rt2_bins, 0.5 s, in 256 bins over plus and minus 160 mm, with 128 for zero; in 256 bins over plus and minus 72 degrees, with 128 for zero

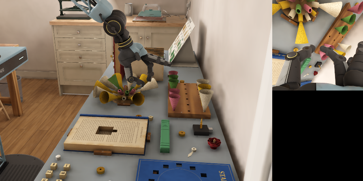R 817 -95 962, 41 19 -89, 77 46 45, 14, tips 0 -20 176, 30 125 157, 0 18 178, -30 121 160. Base. Camera 831 -1223 1379, -4 92 -38, 100 4 0

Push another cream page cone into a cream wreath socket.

0 215 165 139 90 125 168 231 128 128 128 128 128 128 128 128 128 128 128 128 128 128 128
